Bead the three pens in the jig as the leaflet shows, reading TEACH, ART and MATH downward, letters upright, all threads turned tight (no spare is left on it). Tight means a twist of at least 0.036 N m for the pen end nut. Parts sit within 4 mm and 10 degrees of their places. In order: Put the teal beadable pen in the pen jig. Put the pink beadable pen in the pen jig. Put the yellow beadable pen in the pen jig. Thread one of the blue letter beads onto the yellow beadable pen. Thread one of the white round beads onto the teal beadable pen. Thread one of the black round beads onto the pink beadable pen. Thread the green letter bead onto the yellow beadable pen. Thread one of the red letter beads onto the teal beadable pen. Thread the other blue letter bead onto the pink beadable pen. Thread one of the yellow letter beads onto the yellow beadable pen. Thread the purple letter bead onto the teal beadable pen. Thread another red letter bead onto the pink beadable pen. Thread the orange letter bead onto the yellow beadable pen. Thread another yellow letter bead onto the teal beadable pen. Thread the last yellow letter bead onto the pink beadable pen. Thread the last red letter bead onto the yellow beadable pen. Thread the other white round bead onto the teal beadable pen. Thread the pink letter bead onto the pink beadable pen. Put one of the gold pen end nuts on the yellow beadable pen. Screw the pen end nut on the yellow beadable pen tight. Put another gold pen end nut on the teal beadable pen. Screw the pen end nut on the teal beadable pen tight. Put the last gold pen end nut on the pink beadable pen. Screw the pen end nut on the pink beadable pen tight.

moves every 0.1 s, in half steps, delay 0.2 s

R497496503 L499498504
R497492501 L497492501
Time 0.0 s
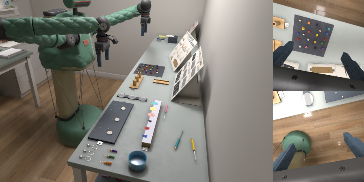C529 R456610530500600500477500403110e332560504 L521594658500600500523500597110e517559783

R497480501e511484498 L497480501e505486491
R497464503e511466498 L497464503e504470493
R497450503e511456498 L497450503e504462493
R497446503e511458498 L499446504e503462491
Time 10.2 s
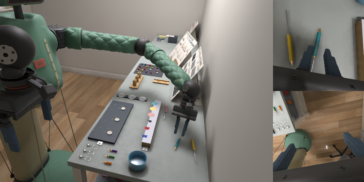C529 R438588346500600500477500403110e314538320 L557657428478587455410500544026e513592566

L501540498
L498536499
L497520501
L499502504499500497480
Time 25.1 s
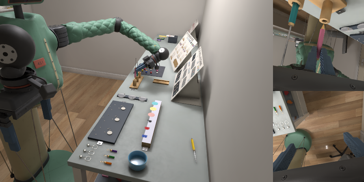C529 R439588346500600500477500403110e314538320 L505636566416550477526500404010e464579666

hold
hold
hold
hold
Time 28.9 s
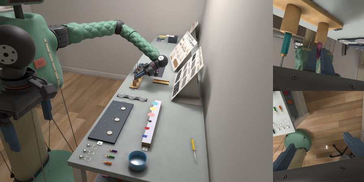C529 R438588346500600500477500403110e314538320 L505649566417550477527500404010e466583665

L503494503
L521486507
L537476504
L545462492
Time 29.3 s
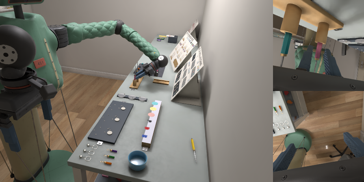C529 R438588346500600500477500403110e314538320 L505649566416550477527500404026e466583664

L548456472
L551460443
L548472421501498496524e566488432
L547482406501496490500e564486429
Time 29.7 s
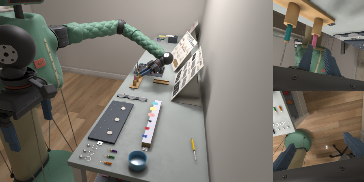C529 R438588346500600500477500403110e314538320 L515642564416550477527500404026e471582660

L541488404503492484500e557486433
L539496404508486477500
L539500404511480468500
L542504402515476461500
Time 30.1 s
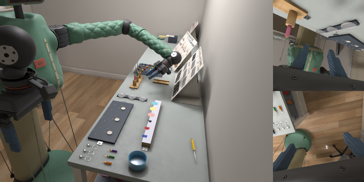C529 R439588346500600500477500403110e314539320 L526638544421555475530500405051e483578647

L541508404519472458500
L542510402524470453500
L543508405528468450500
L542508407532468450500e542438413
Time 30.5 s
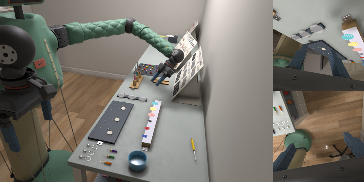C529 R438588346500600500477500403110e314539320 L535640522443577471545501411050e490573637

L542508409536466451500e546426391
L541508410539466454500e547426368
L540510412542466457500e544428346
L538506414543468460500e541446330
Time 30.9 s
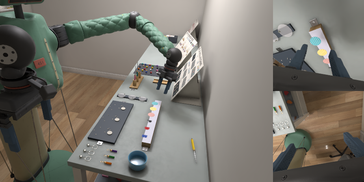C529 R438588346500600500477500403110e314538320 L544642501480597484566501424050e498559620

L536504413542470464500e540486328
L533506414540472469500e533506323
L530508413538474475500e521506315
L527506408534478480500e508506310
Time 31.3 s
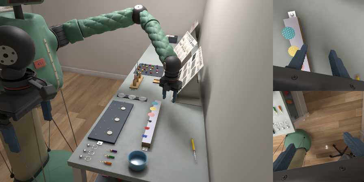C529 R438588346500600500477500403110e314538320 L553644481509599514582500443050e506548587

L527506408527482484500e499520324
L525508407519488487500e495540342
L523512407513494492500e490552357
L523512407e487560371
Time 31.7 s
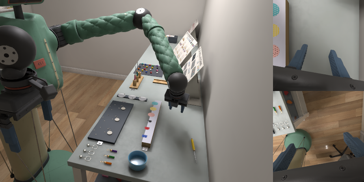C529 R438588346500600500477500403110e314538320 L561646458519589542591500458050e508550543

L525514403e480562373
L524516405
L522518406
L519520413
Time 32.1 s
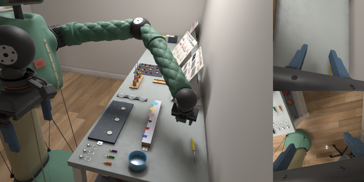C529 R438588346500600500477500403110e314538320 L566649440520587546592500460050e505557524

L516524429
L508526463
L504524489
L502512501
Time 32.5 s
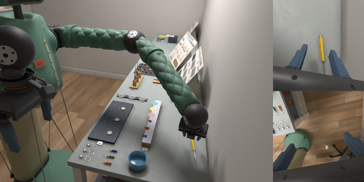C529 R438588346500600500477500403110e314538320 L570655419520587546592500460050e498571500

L499502504500500500500
hold
hold
hold
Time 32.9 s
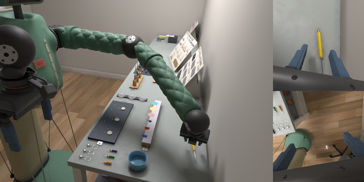C529 R438588346500600500477500403110e314538320 L571658418520587546592500460050e497573499

hold
L498496506
L497496508
hold
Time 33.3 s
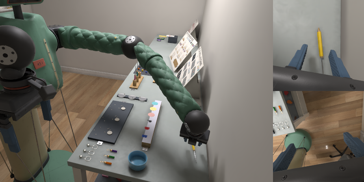C529 R438588346500600500477500403110e314538320 L571658418520586546592500460050e497573499

hold
hold
L501514504500496500500
L502530505500492500500
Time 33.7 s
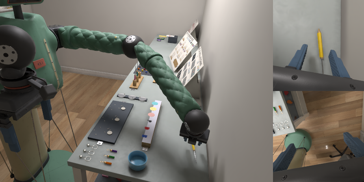C529 R438588346500600500477500403110e314538320 L571658418520587546592500460050e497573499

L501536504
L499530504498498499500
L499518504
L499502504500500500460
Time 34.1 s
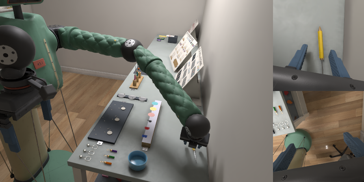C529 R438588346500600500477500403110e314538320 L571665418518587547593500463050e497579497

L499496504500500500460
L497496503500500500460
L497496503501500498462
hold
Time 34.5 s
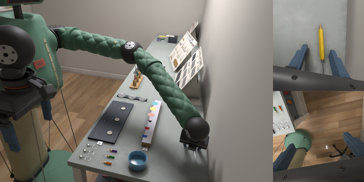C529 R438588346500600500477500403110e314538320 L571666418518587546593500463045e496580497

hold
L499494504
L499476504
L497452508
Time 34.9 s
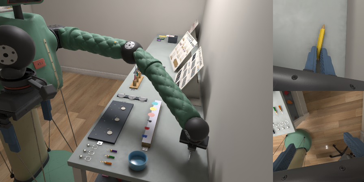C529 R438588346500600500477500403110e314538320 L571666418519586547593500463010e496580496

L493432521
L486424540
L480428565
L475442585497498501500
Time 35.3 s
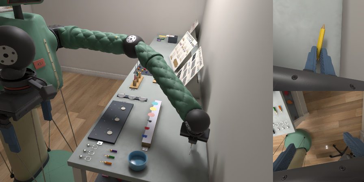C529 R438588346500600500477500403110e314538320 L570654422519586547593499463010e500569504

L472454596495498502500
L469464597494498506500
L469470597489498509500e519466606
L467476597482498509500
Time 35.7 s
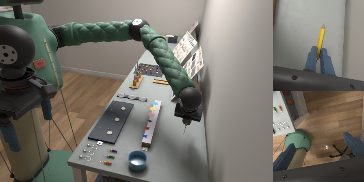C529 R438588346500600500477500403110e314538320 L565644439519588544593499463010e505557522

L466478600475498511500
L465484598470498513500
L467486597466496514500
L467488597463496515500
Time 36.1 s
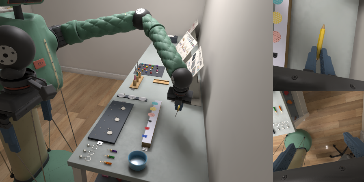C529 R438588346500600500477500403110e314538320 L559639459513594531593499464010e508548552

L465488596459496516500
L464488593456496517500
L463490595454496518500e463548663
L463490595452496517500e453554657
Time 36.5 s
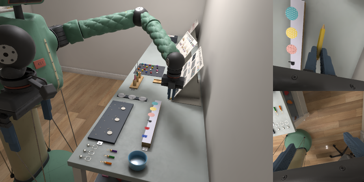C529 R438588346500600500477500403110e314538320 L551636482501600499595499468010e505553598

L466488594452496517500e444568652
L467490597452496517500e433574648
L467490597451496515500
L465488596453496514500
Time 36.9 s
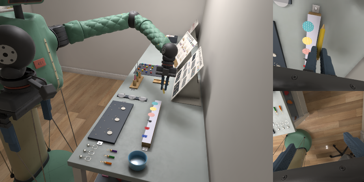C529 R438588346500600500477500403110e314539320 L543634502489593465596500470010e491564633

L468488595455498514500
L468490595458498513500
L468490599460498512500
L468490599465498511500
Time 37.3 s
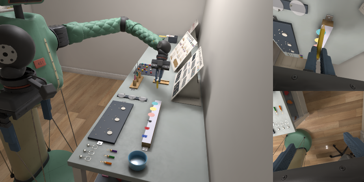C529 R438588346500600500477500403110e314539320 L536632522482575436596500473010e471578659

L468492601470498509500
L468492599475498506500
L468494599479498506500
L468496601485500506500
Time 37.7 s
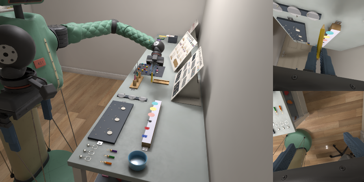C529 R438588346500600500477500403110e314539320 L529630544480557420597499475010e451585675

L470498602490500503500
L470500602
L470502602
L469504604
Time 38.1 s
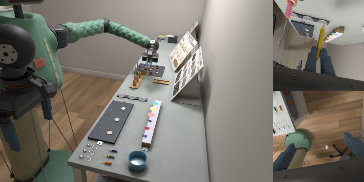C529 R438588346500600500477500403110e315539320 L524630563479550416597500476010e437585683

L468504601
L468506599
L471510592
L475512578
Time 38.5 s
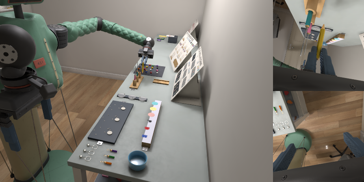C529 R438588346500600500477500403110e315539320 L517632585479550416597500476010e421583690

L485518550
L493524521
L496514505
L498502499
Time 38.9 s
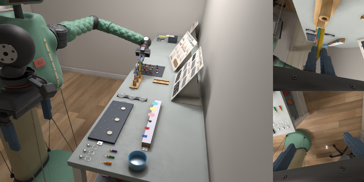C529 R438588346500600500477500403110e315539320 L513636600479549416597500476010e411582693

hold
hold
hold
hold
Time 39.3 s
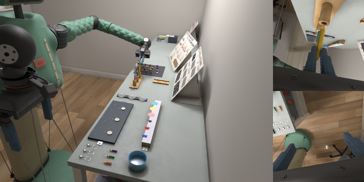C529 R439588346500600500477500403110e315539320 L513637600479550416597500476010e410582693

L499496497
L498496495
L498496495
hold
hold
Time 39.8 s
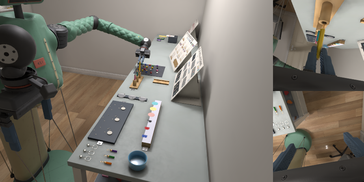C529 R439588346500600500477500403110e315539320 L513637600479550416597500476010e411582693

hold
L498500499
L497506501
L497508501
L497508501
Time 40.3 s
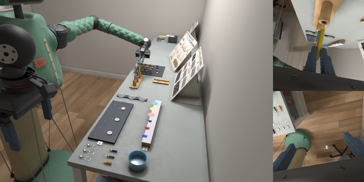C529 R438588346500600500477500403110e315539320 L513637599479550416597500476010e411582693

L498508499
L498510499
L498508499
L498508499
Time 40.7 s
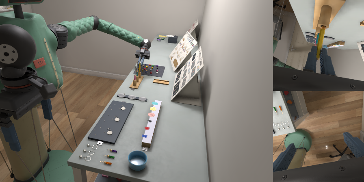C529 R438588346500600500477500403110e315539320 L513640600479550416597500476010e411582693

L498508499
L498508499
L498508499
L498508499
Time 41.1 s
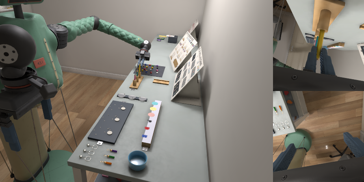C529 R438588346500600500477500403110e315539320 L513642600479550416597500476010e412582693

L498508499
L498508499
L498510499
L498510499
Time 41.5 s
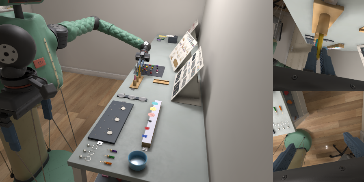C529 R438588346500600500477500403110e315539320 L513645600479550416597500476010e412583692

L498508499
L498508499
L498508499
L498508499
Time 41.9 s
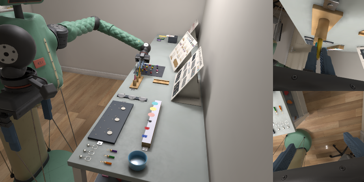C529 R438588346500600500477500403110e315539320 L513648600479550416597500476010e413583692

hold
hold
L498500499503502499516
hold
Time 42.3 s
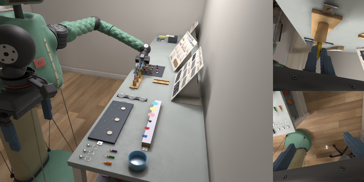C529 R438588346500600500477500403110e315539320 L513649600479549416597500476010e414583692

hold
hold
hold
hold
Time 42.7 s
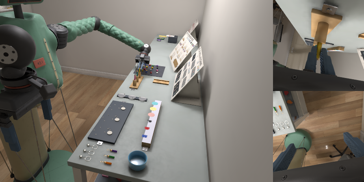C529 R438588346500600500477500403110e315539320 L513649600478550416597500475010e414583692

hold
hold
L496494499
L499488510
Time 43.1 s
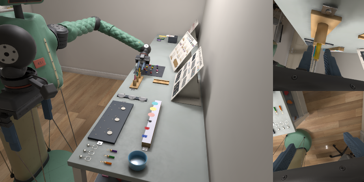C529 R439588346500600500477500403110e315539320 L513650600478550416597500475026e414583692

L504482525500500500495
L513480536507500498500
L519484543516502497500
L523496544535504491500
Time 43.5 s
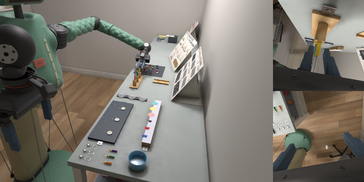C529 R438588346500600500477500403110e315539320 L514647603478551417597500475021e413583692

L525508544554508485500
L526516543561510481500
L526518541564510480500
L526518541565508478500
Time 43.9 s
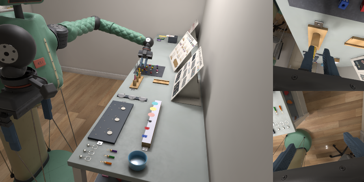C529 R438588346500600500477500403110e315539320 L520648613480575437596500471021e414582692

L526518543565508476500
L526522541560508478500
L526530536553508480500
L517534525534506486500
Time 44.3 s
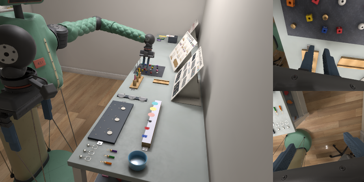C529 R438588346500600500477500403110e315539320 L526653623492598479593500464021e418583691

L507534511517502493500
L499524502
hold
L497498501501500498500
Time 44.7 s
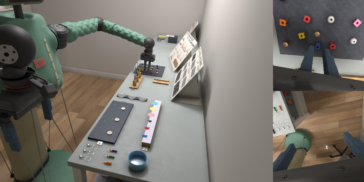C529 R439588346500600500477500403110e315539320 L529661627500600500592501462021e422584690

hold
L498498499
L496506501500498500500
L495518502500494500500
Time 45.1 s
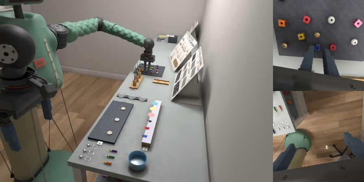C529 R438588346500600500477500403110e315539320 L529661627500600501592500462021e422584690

L495522502500494500500
L497522501
L497514501
L498504499498500499488
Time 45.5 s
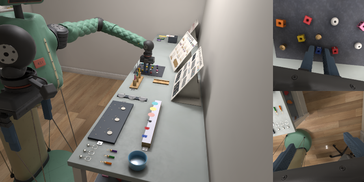C529 R438588346500600500477500403110e315539320 L529665627500600501594500465021e422585690

hold
hold
hold
L498496499
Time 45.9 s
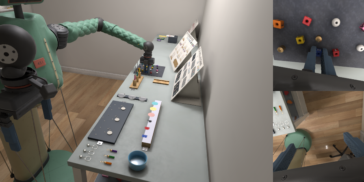C529 R438588346500600500477500403110e315539320 L529667628500600500594500465013e422585690

L496480499
L497458497
L491436484500516500500
L479420468502538501500
L474416459502558501500
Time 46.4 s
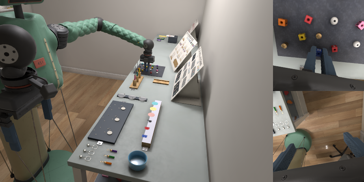C529 R438588346500600500477500403110e315539320 L528659626500600500592500461013e421584690

L474422459500570500500
L477432463499576502500
L478440465499578502500
L479442463500578500500
